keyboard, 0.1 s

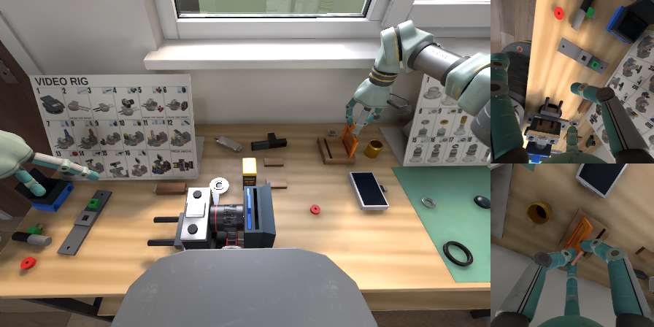R 343 450 534, 0 100 0, -100 0 -1, 16, tips 0 0 144, 21 12 148, -21 11 148. L -404 375 246, 0 100 0, -78 0 63, 120, tips 0 6 145, 86 -49 137, -86 -49 138. Base. Head -1 49. Camera 566, 0 76 65, 100 0 0

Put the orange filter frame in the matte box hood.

R> r11 s1 x15
